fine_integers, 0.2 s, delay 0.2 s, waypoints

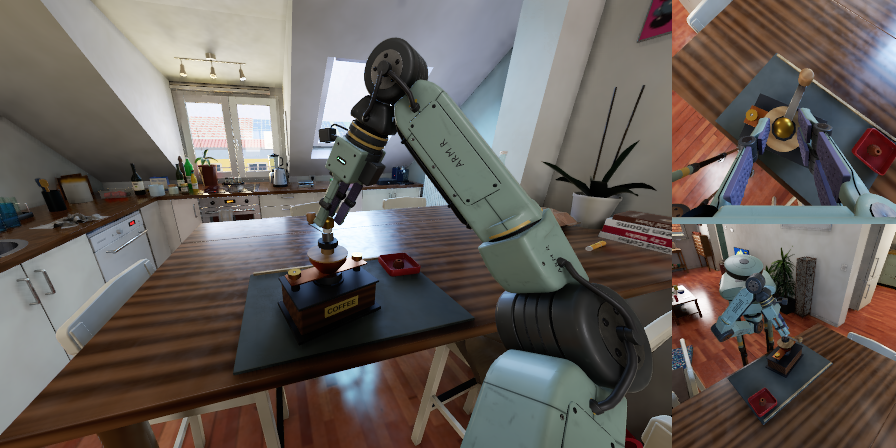R 654 128 227, 19 44 -88, 92 -40 0, 35. Base. Head 13 19. Camera 247 21 352, 92 21 -32, 22 -97 0
65414,12754,22738,-23489,-15314,-5990,3546,0,0,0,2257,3308

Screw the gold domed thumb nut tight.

65609,12799,22738,-16439,-21552,-4237,1950,-8,9,2,2251,3309
